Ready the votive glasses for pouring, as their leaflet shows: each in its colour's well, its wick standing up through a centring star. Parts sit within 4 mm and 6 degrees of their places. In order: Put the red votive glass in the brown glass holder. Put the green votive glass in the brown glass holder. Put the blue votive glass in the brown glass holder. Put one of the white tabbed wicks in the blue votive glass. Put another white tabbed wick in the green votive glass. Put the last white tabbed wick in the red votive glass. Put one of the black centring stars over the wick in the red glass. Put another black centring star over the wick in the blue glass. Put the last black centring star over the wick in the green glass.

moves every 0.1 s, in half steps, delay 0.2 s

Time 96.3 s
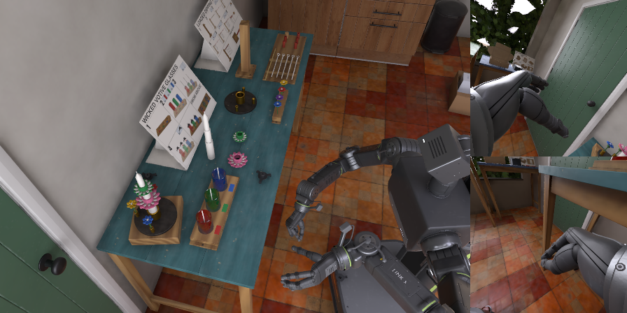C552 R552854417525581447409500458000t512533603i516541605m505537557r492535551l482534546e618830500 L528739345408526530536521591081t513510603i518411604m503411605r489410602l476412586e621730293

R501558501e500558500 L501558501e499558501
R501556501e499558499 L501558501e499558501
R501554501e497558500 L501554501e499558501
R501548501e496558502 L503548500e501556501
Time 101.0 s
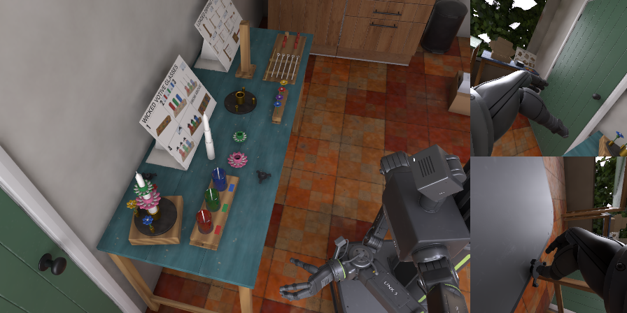C552 R622942414443582498502500400016t513520604i513560606m505537562r492534556l482533550e673855484 L529755344408526530536521591081t513510603i518411604m503411605r489410602l476412586e621749293

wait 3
R497506500
R494512500
R489520500
R486528501
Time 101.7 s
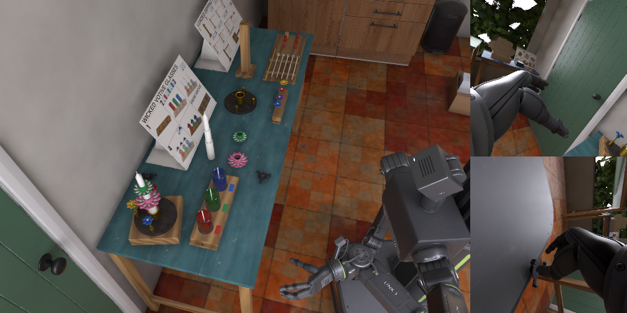C552 R621943414443582498502500400016t513520604i513560606m505537562r492534556l482533550e672855484 L529755344408526530536521591081t513510603i518411604m503411605r489410602l476412586e621749293

R483534501
R482534499
R483530498
R487524499
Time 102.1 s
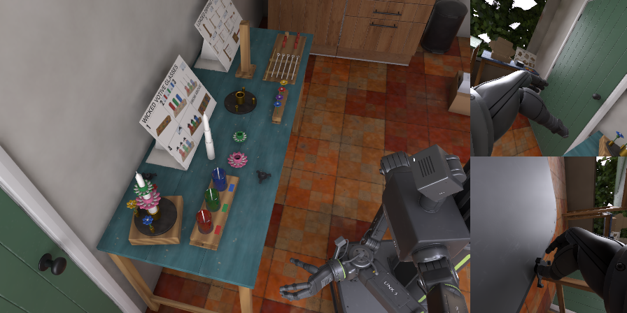C552 R619948414443582498502500400016t513520604i513560606m505537562r492534556l482533550e670857480 L529755344408526530536521591081t513510603i518411604m503411605r489410602l476412586e621749293

hold
hold
hold
Rt500501501i499497500
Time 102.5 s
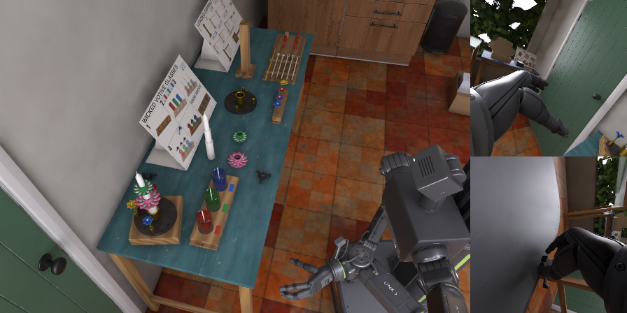C552 R617951413443582498502500400016t513520604i513560606m505537562r492534556l482533550e668859478 L528755344408526530536521591081t513510603i518411604m503411605r489410602l476412586e621749293

Rt500504501i500495500
Rt500504500i500495500
Rt500506500i500494500
Rt500505500i500495500
Rt500504500i500494500
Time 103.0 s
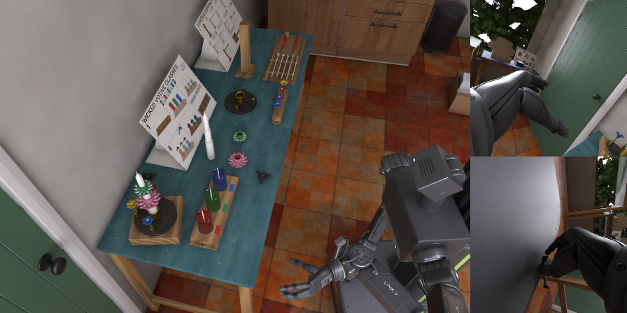C552 R617951413443582498502500400010t513524605i513555606m505537562r492534556l482533550e668859478 L528755344408526530536521591081t513510603i518411604m503411605r489410602l476412586e621749293

Rt500505500i501494500
Rt500505500i501494500
Rt500505500i501494500
Rt500503499i500496499
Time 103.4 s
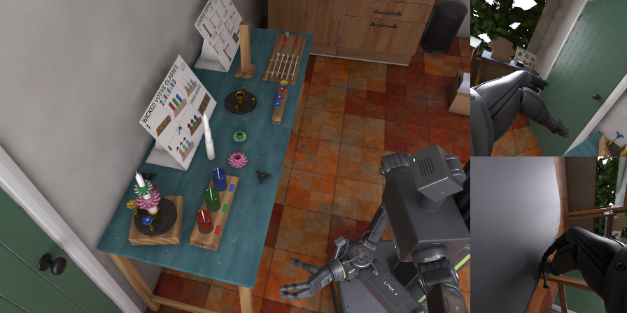C552 R617951413443582498502500400002t513528605i513550606m505537562r492534556l482533550e668859478 L528755344408526530536521591081t513510603i518411604m503411605r489410602l476412586e621749293

Ri500495498m500500499r500500498l500500499
Rt500503498m500500498l500500498
Rr500500498
Rm500500498r500501498
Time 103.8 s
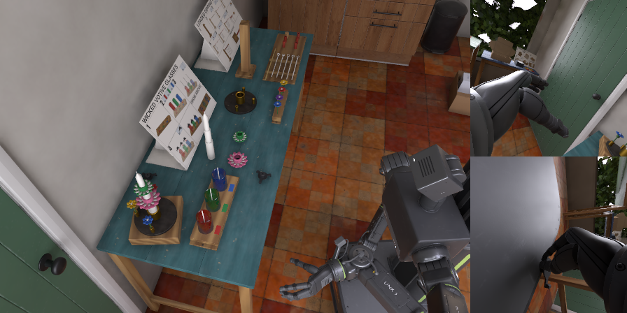C552 R617951413443582498502500400001t513528605i513548606m505537562r492534555l482533550e668859478 L528755344408526530536521591081t513510603i518411604m503411605r489410602l476412586e621749293

R500500500
hold
hold
R500492500
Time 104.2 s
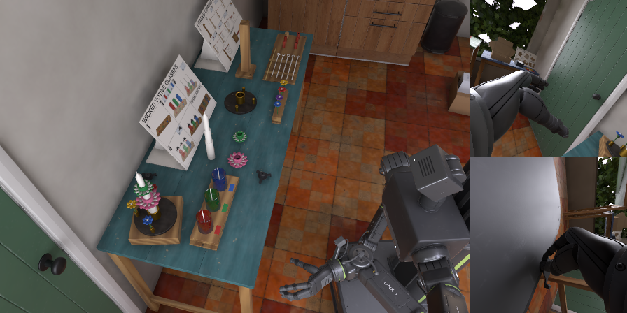C552 R617951413443582498502500400001t512528604i513547606m505537560r492534553l482533548e668859478 L528755344408526530536521591081t513510603i518411604m503411605r489410602l476412586e621749293

R500482500
R501466501
R499450501500502500500
R493440502500504497500
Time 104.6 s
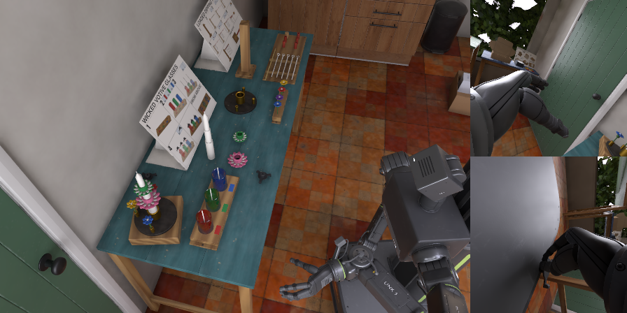C552 R617950413443582498502500400001t512528604i513547606m505537560r492535553l482533548e668858480 L528755344408526530536521591081t513510603i518411604m503411605r489410602l476412586e621749293

R485436502500508492500
R472440504499514483500
R461446507498522473500
R448452509496528466500
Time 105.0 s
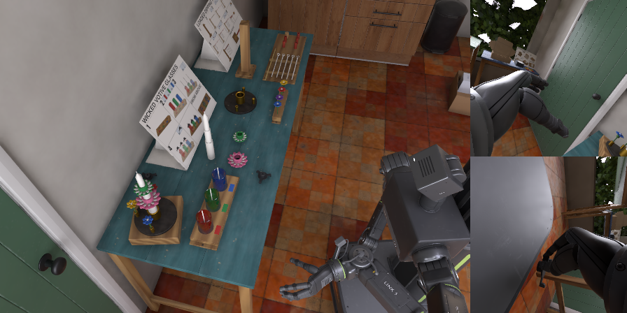C552 R616941414445583500500500400001t512528604i513547606m505537560r492535553l482533548e666856488 L529755344408526530536521591081t513510603i518411604m503411605r489410602l476412586e621749293

R442456509494530462500
R442458509494532462500
R444460511493534461500
R445460509490538464500
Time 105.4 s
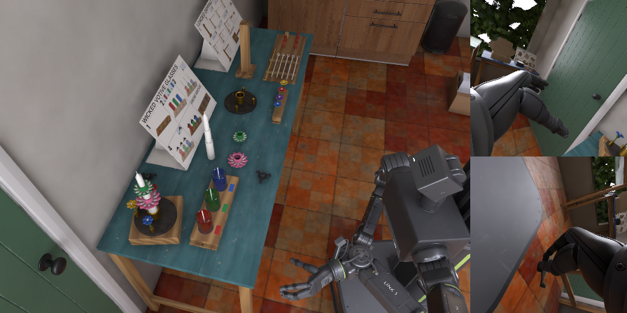C552 R607933415463593506483499401001t512528604i513547606m505537560r492535553l482533548e655856494 L528755345408526530536521591081t513510603i518411604m503411605r489410602l476412586e621749293

R445462512490540466500
R448462512489540468500
R448462512487540469500
R452462513485540469500
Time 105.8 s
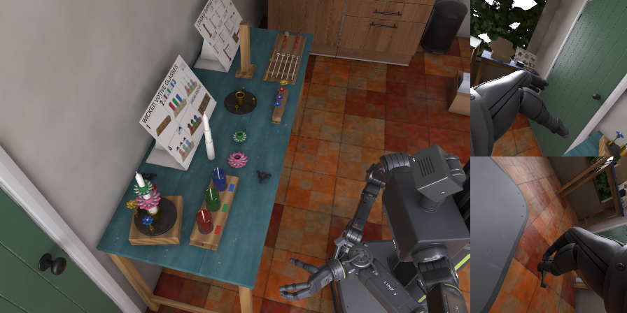C552 R601928417480598507466499406001t512528604i513547606m505537560r492535553l482533548e649856496 L528755345408526530536521591081t513510603i518411604m503411605r489410602l476412586e621749293

R454462512483542474500
R458464513482542475500t502504499m500500499
R461464513482544475500
R464466516481544477500
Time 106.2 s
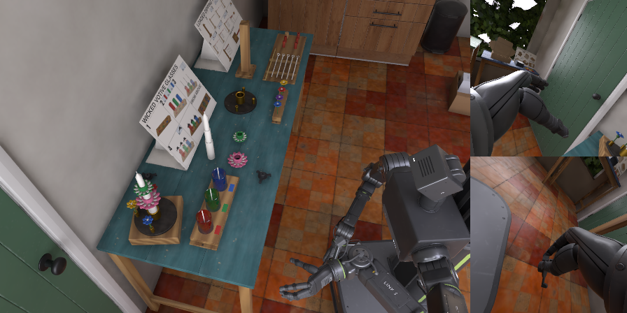C552 R594922419497600501446499416001t512528604i513547606m505537560r492535553l482533548e647856496 L528755345408526530536521591081t513510603i518411604m503411605r489410602l476412586e621749293

R467466515479544478500
R469466515478544480500
R475466515477544481500
R478466515477544484500
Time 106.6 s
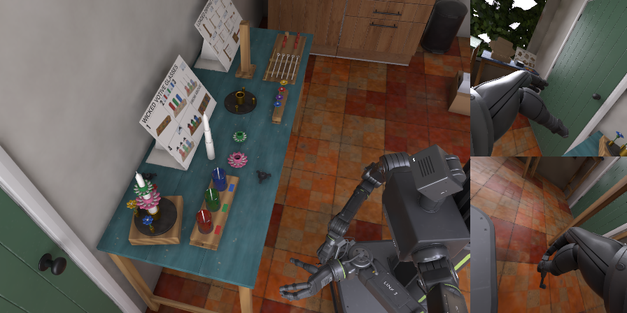C552 R588917420509599490428499431001t514528604i513547606m505537559r492535553l482533548e648856496 L528755345408526530536521591081t513510603i518411604m503411605r489410602l476412586e621749293

R481466515475544485500
R482468516475546485500t499504499
R484468515475546488500
R488468516475546488500
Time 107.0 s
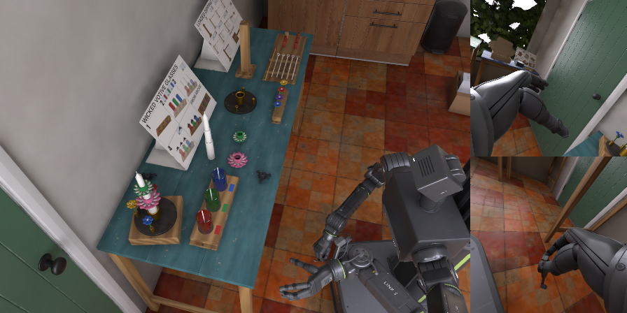C552 R585911422514595473412499452001t514528604i513547606m505537559r492535553l482533548e652856496 L528755345408526530536521591081t513510603i518411604m503411605r489410602l476412586e621749293

R492468514474546493500
R495468517474546493500
R496470516474546495500
R498470517473546497500
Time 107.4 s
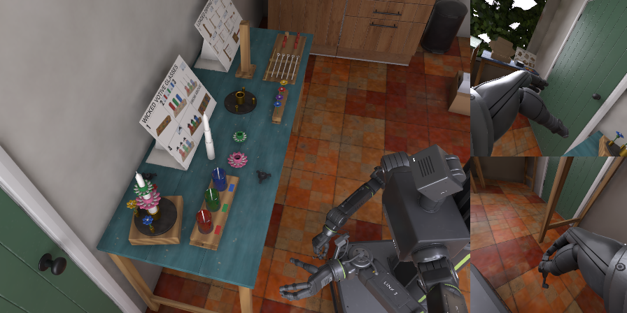C552 R583907424511591459404499472001t512528604i513547606m505537559r492535553l482533548e660856493 L528755345408526530536521591081t513510603i518411604m503411605r489410602l476412586e621749293

R499470516473546497500
R502470515473546500500
R503470514475546501500
R506470514475546504500
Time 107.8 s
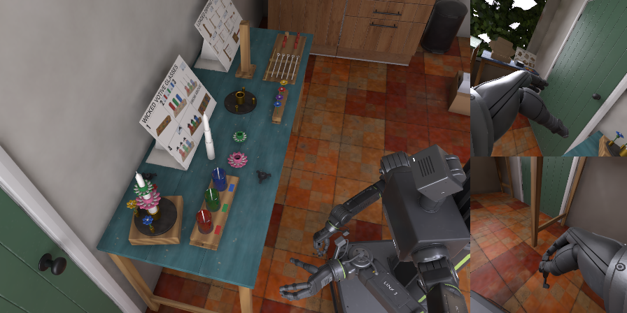C552 R582902426502583445400500496001t512528604i513547606m505537559r492535553l482533548e670855487 L528755345408526530536521591081t513510603i518411604m503411605r489410602l476412586e621749293

R506472514476546505500
R506472514476546505500e567482428
R508474512476544505500e558480434
R506478511482536505500e545482446
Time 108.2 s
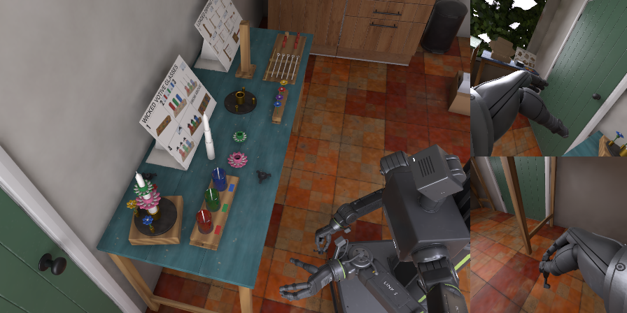C552 R582897428486575436402499521001t512528604i513547606m505537559r492535553l482533548e681853477 L528755345408526530536521591081t513510603i518411604m503411605r489410602l476412586e621749293

R503484508486528503500
R503490506492516503500
hold
hold
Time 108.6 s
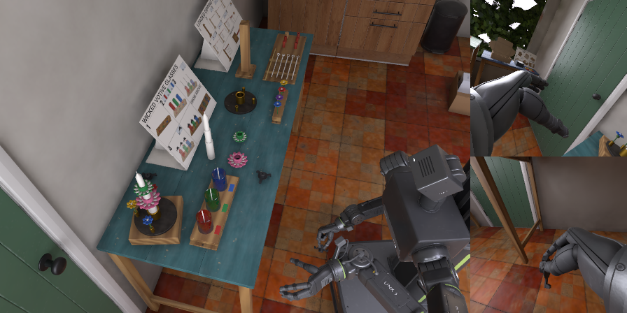C552 R582894429472568433408500539001t512528604i513547606m505537559r492535553l482533548e687850470 L529755344408526530536521591081t513510603i518411604m503411605r489410602l476412586e621749293

hold
Rt502504499
hold
hold
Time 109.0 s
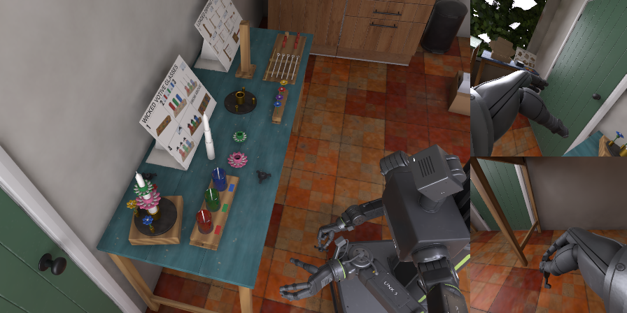C552 R582893429470567432409500541001t512528604i513547606m505537559r492535553l482533548e688850469 L528755345408526530536521591081t513510603i518411604m503411605r489410602l476412586e621749293

R500496500 L501496501
R500490500e500490497 L501490501e500490500
R500482500e500482497 L503482503e500482500
R501472501e500472497 L503472503e500472500
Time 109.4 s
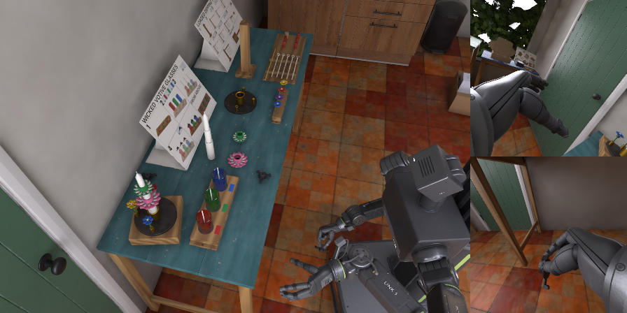C552 R582893429470567432409500541001t514528604i513547606m505537559r492535553l482533548e688850469 L528755344408526530536521591081t513510603i518411604m503411605r489410602l476412586e621749293

R501464501e500464500 L503464503e500464500
R501454501t500504499e500454500 L501454501e500454500
R501446501e500446500 L501446501e500446500
R500438500e500442500 L501438501e500442500
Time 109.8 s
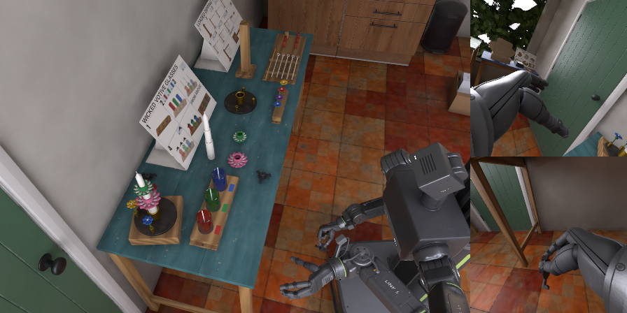C552 R582889429470567432409500541001t514528604i513547606m505537559r492535553l482533548e688845469 L529751345408526530536521591081t513510603i518411604m503411605r489410602l476412586e621744293

R500432500e501440499 L501430501e501438501
R500430500e501440499 L501428501e501438501
R501434501e501440499 L501432501e501438501
R501436501e501440501 L501434501e501440501
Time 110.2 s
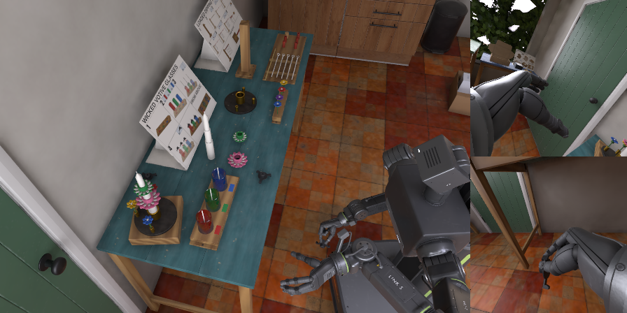C552 R582879429470567432409500541001t513528604i513547606m505537559r492535553l482533548e688836469 L528741345408526530536521591081t513510603i518411604m503411605r489410602l476412586e621735293

R501440501e501440501 L501438501e500440500
R501440501e500440500 L501438501e500440500
R501440501e500440500 L503440503e500440500
R501442501e500440500 L503442503e500442500
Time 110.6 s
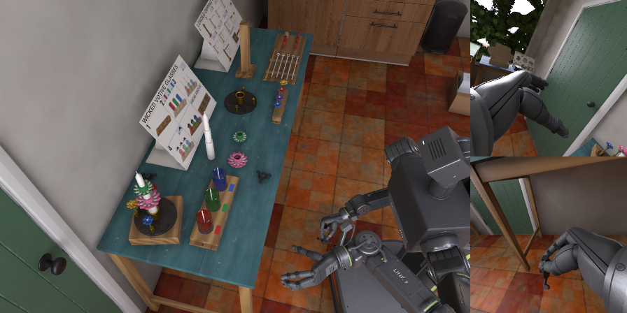C552 R582868429470567432409500541001t513528604i513547606m505537559r492535553l482533548e688827469 L528730345408526530536521591081t513510603i518411604m503411605r489410602l476412586e621725293

R501440501e500442500 L503440503e500442500
R500442500e500442500 L501442501e500442500
R500440500e500442500 L501438501e500442500
R500440500e500442500 L501440501e500442500
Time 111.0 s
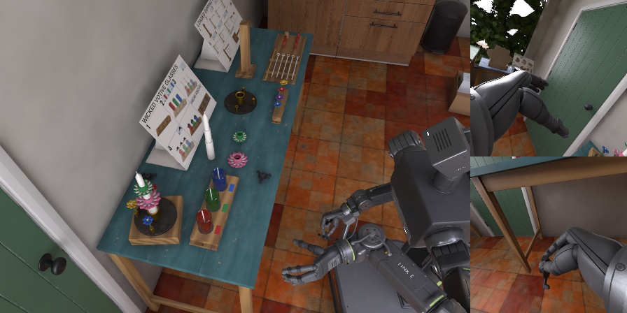C552 R582859429470567432409500541001t513528604i513547606m505537559r492535553l482533548e688818469 L529721345408526530536521591081t513510603i518411604m503411605r489410602l476412586e621716293

R501442501t499504499e500442500 L501440501e500442500
R501442501e500442500 L501442501e500442500
R501444501e500442500 L501442501e500442500
R501440501e500442500 L503440503e500442500
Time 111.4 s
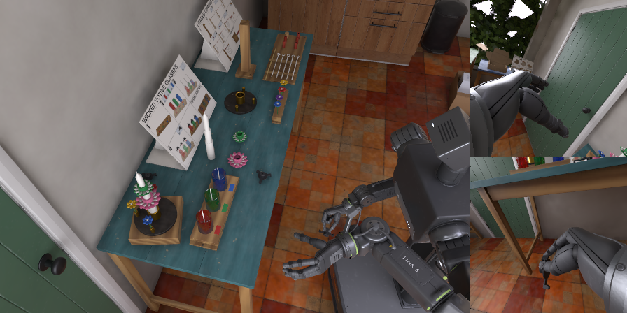C552 R582851429470567432409500541001t513528604i513547606m505537559r492535553l482533548e688809469 L528714345408526530536521591081t513510603i518411604m503411605r489410602l476412586e621707293

R501440501e500442500 L503440503e500442500
R501440501e500442500 L503440503e500442500
R501442501e500442500 L501442501e500442500
R503444500e500442500 L501442501e500442500
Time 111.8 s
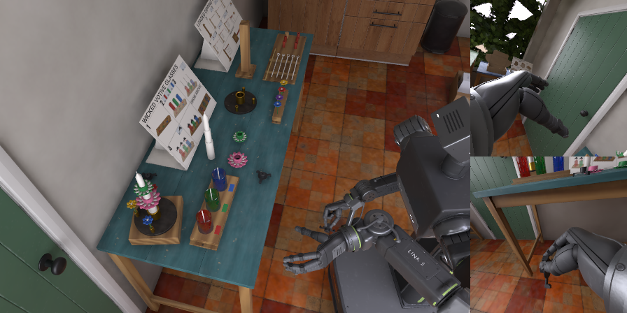C552 R582842429470567432409500541001t512528604i513547606m505537559r492535553l482533548e688800469 L528705345408526530536521591081t513510603i518411604m503411605r489410602l476412586e621699294

R503444500e500442500 L501442501e500444500
R501444501e500444500 L501442501e500444500
R501444501e499444501 L503444503e500444500
R501442501e500444500 L503442503e500444500
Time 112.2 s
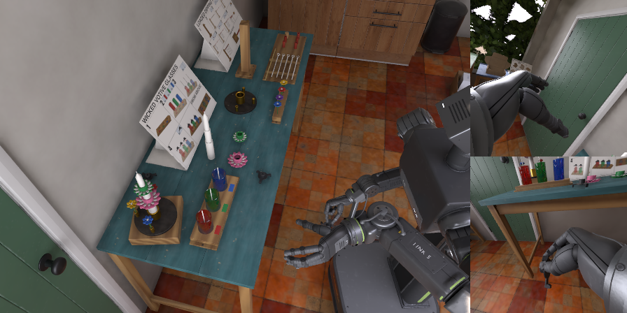C552 R582833429470567432409500541001t512528604i513547606m505537559r492535553l482533548e688791468 L528695345408526530536521591081t513510603i518411604m503411605r489410602l476412586e621690294

R500442500e500444500 L503442503e500444500
R500442500t502504500e500444500 L501440501e500444500
R501444501e500444500 L503442500e500444500
R501444501e500444500 L503442500e500444500
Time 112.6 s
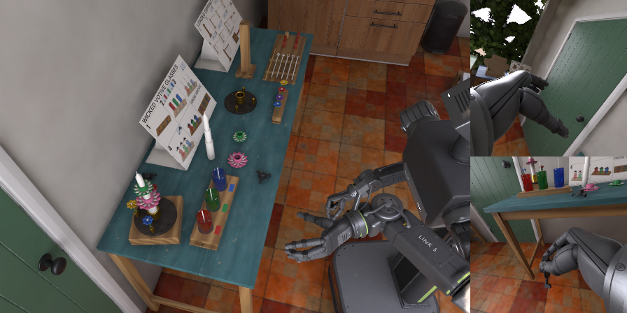C552 R582824429470567432409500541001t512528604i513547606m505537559r492535553l482533548e688782469 L528686345408526530536521591081t513510603i518411604m503411605r489410602l476412586e621681294

R501444501e500442500 L503442503e500444500
R501442501e500442500 L503442503e500442500
R501442501e500442500 L503442503e500442500
R501440501e500442500 L501442501e500442500
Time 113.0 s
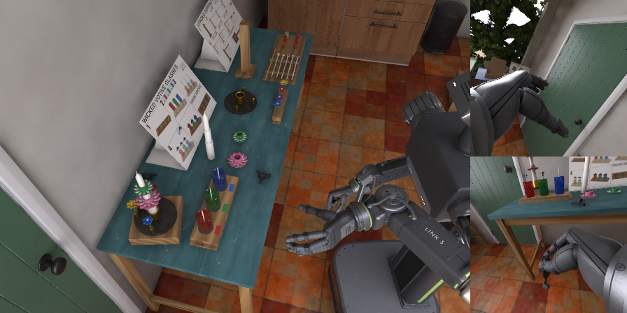C552 R582817429470567432409500541001t513528605i513547606m505537559r492535553l482533548e688774469 L528679344408526530536521591081t513510603i518411604m503411605r489410602l476412586e621673293

R501442501e500442500 L501442501e500442500
R501442501e500442500 L501440501e500442500
R501442501t500504499e500442500 L503440503e500442500
R501442501e500442500 L503440503e500442500
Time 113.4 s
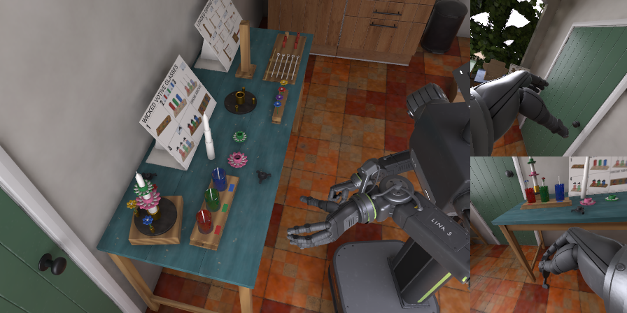C552 R582808429470567432409500541001t513528605i513548606m505537559r492535553l482533548e688765469 L528670344408526530536521591081t513510603i518411604m503411605r489410602l476412586e621664293

R501444501e499442501 L503442503e500442500
R501448501e499442501 L501448501e499444499
R501456501e496446502 L501456501e497448497
R501464501e497458500 L501466501e497460497
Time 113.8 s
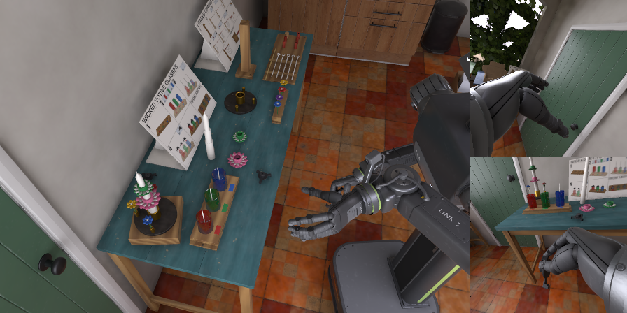C552 R582799429470567432409500541001t513528605i513548606m505537559r492535553l482533548e688756469 L528661345408526530536521591081t513510603i518411604m503411605r489410602l476412586e621655293

R501474501e499470501 L503474503e499472499
Re500484500 Le500484500
hold
hold
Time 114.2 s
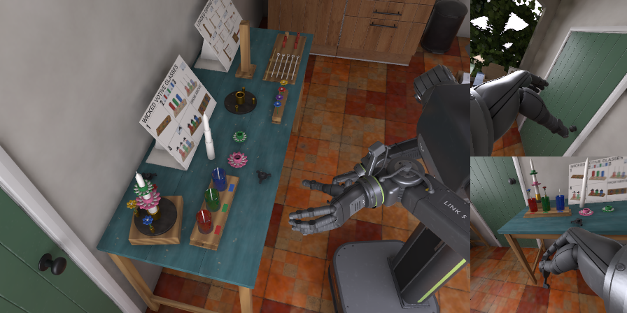C552 R582794429470567432409500541001t513528605i513548606m505537559r492535553l482533548e688750469 L528656345408526530536521591081t513510603i518411604m503411605r489410602l476412586e621650293

hold
hold
B501500500
B506500500
L501498501 B514500500
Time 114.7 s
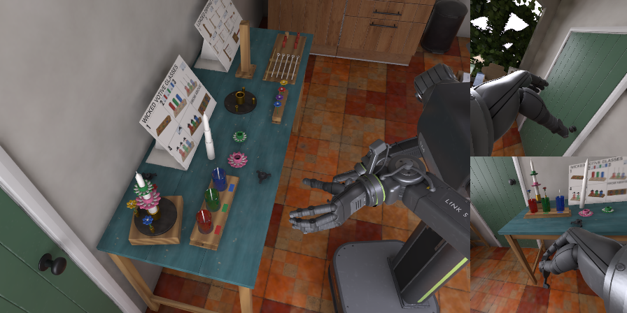C552 R582793429470567432409500541001t513528605i513548606m505537559r492535553l482533548e688750469 L528655345408526530536521591081t513510603i518411604m503411605r489410602l476412586e621649293

B524500500
B533500500
B542500500
B548500500
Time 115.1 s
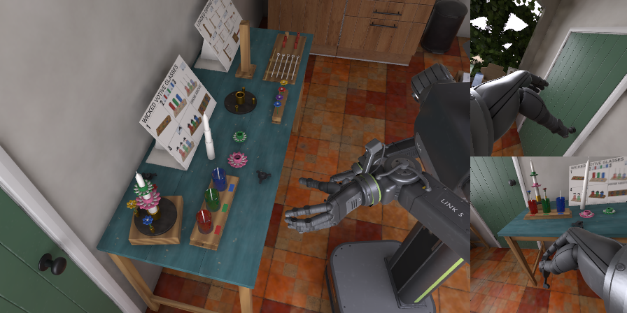C552 R574793429469567432409500541001t513528605i513548606m505537559r492535553l482533548e679750468 L521655344408526530536521591081t513510603i518411604m503411605r489410602l476412586e612649293

B554500500
B558500500
B562500500
B563500500
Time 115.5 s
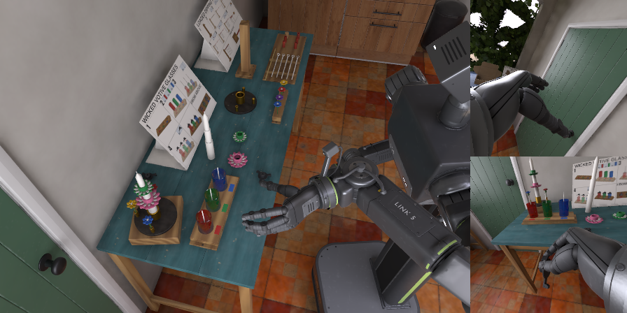C552 R555793428470567432409500541001t513528605i513548606m505537559r492535553l482533548e657750468 L501655344408526530536521591081t513510603i518411604m503411605r489410602l476412586e590649292

B564500500
B562500499
B560500499
B556500500
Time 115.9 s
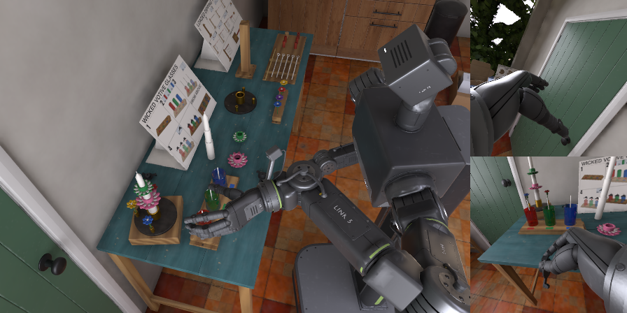C552 R524793427470567432409500541001t513528605i513548606m505537559r492535553l482533548e630750467 L470655343408526530536521591081t513510603i518411604m503411605r489410602l476412586e563649291

B551500500
B544500500
B536500500
B527500500
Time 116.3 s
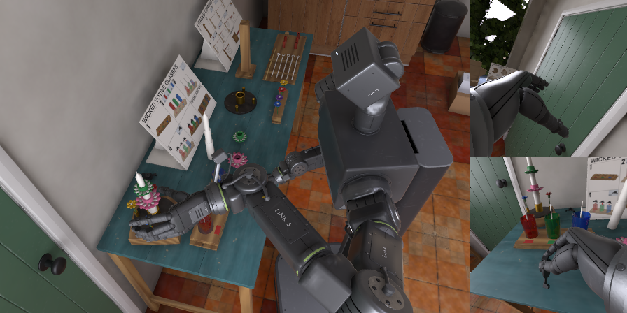C552 R505793427470567432409500541001t513528605i513548606m505537559r492535553l482533548e609750466 L450656342408526530536521591081t513510603i518411604m503411605r489410602l476412586e541649291

B518500500
B509500500
hold
hold
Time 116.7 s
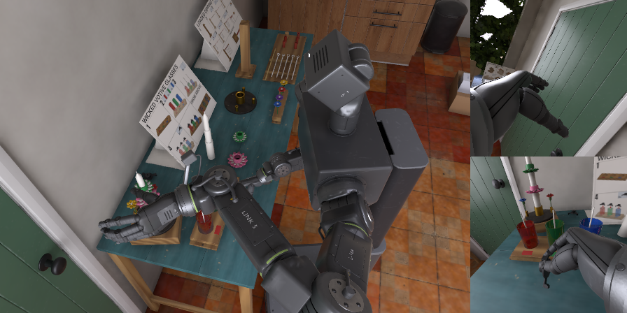C552 R494793426470567432409500541001t513528605i513548606m505537559r492535553l482533548e600750466 L440655342408526530536521591081t513510603i518411604m503411605r489410602l476412586e533649290

hold
hold
hold
hold
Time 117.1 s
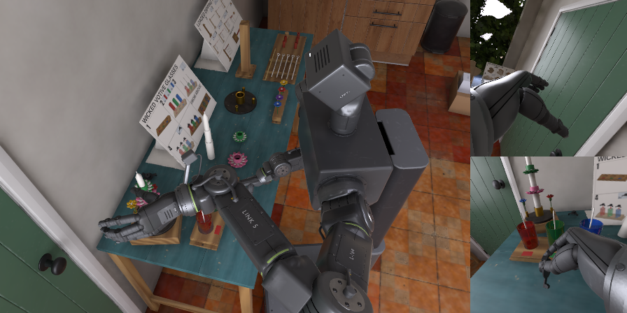C552 R495793426470567432409500541001t513528605i513548606m505537559r492535553l482533548e600750466 L441655342408526530536521591081t513510603i518411604m503411605r489410602l476412586e533649290

hold
hold
R503512500
R503528500
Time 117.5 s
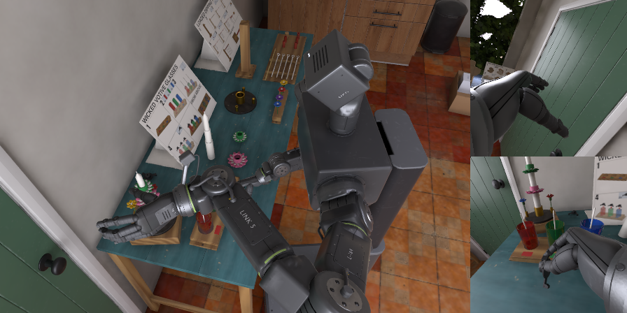C552 R494793426470567432409500541001t513528605i513548606m505537559r492535553l482533548e600750466 L440655342408526530536521591081t513510603i518411604m503411605r489410602l476412586e533649290

R503544500
R503550503
R506548508
R509540514
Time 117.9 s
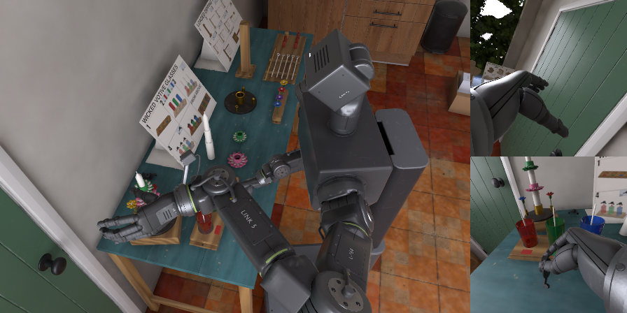C552 R494798426470567432409500541001t513528605i513548606m505537559r492535553l482533548e599751466 L440655342408526530536521591081t513510603i518411604m503411605r489410602l476412586e533649290

R512526522
R515514528
R515506533
R515504533
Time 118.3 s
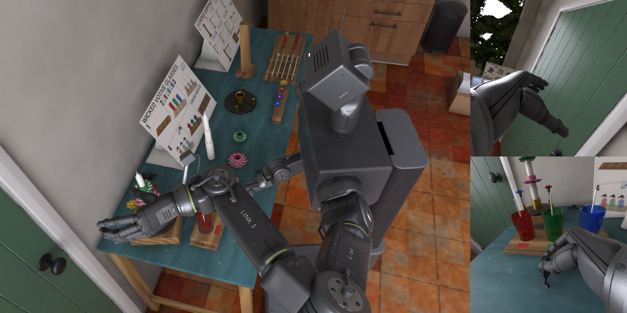C552 R496804429470567432409500541001t513528605i513548606m505537559r492535553l482533548e598751469 L440655342408526530536521591081t513510603i518411604m503411605r489410602l476412586e533649290

R515506533t499504498
R515510533
R515514533
R515518531
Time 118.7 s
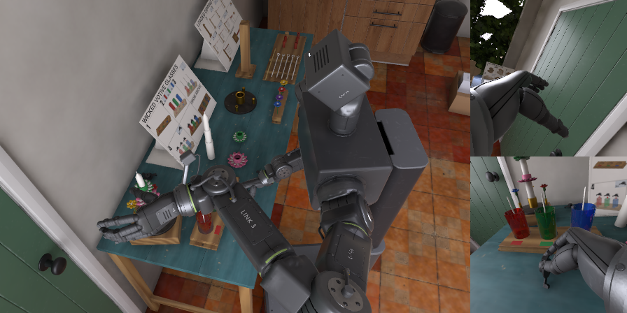C552 R498804433470567432409500541001t512528605i513548606m505537559r492535553l482533548e599749474 L440655342408526530536521591081t513510603i518411604m503411605r489410602l476412586e533649290

R514522529
R514524526
R512526525t501501500l500500499
R511528521t500498501i500500501m500500504r500499503l500500502
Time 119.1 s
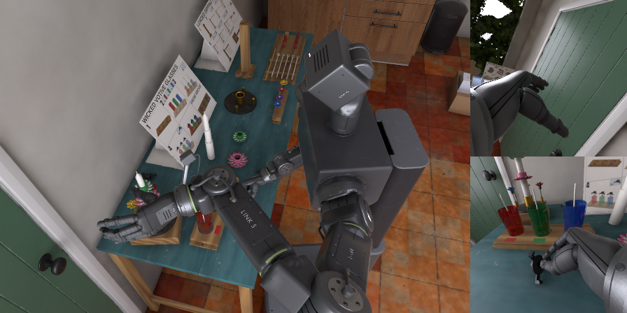C552 R500807438470567432409500541000t512532603i514544605m505537559r492535553l482533548e599747479 L440655342408526530536521591081t513510603i518411604m503411605r489410602l476412586e533649290

R508522515t500501501i500498500
Rt500502501
Rt500504500
Rt500505500
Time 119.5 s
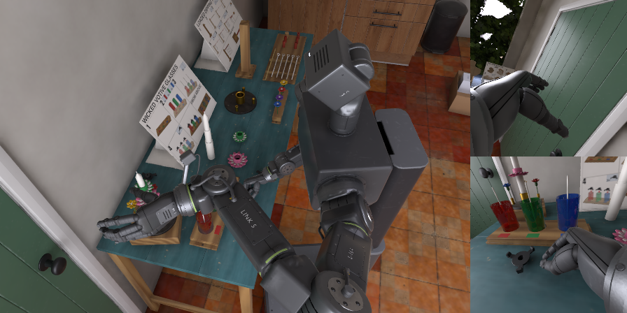C552 R501811441470567432409500541000t512532604i514543605m505537562r492534555l482533550e598747482 L440655342408526530536521591081t513510603i518411604m503411605r489410602l476412586e533649290

Rt500503499i500498499
Rt501502499m500500499r500500499
R501496499504496504500t501497499i500503500
R501494499509492508500t500490500i499511501r500501500
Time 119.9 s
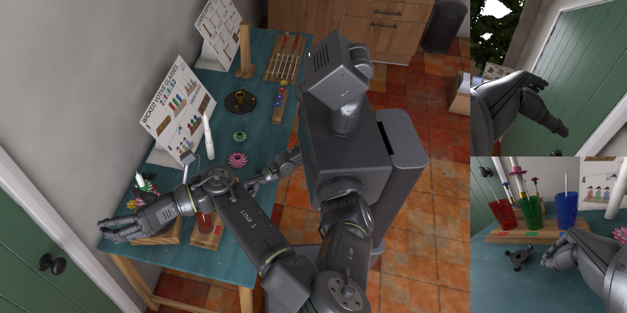C552 R501812441470567432409500541000t512534604i514543605m505537562r492534555l482533550e598747482 L440655342408526530536521591081t513510603i518411604m503411605r489410602l476412586e533649290

R503490497518484513500t500487500i499515500m500500501r500500501
R504486496523478519500i499512500m500500501
R504484493531474523500
R505482491534470526500
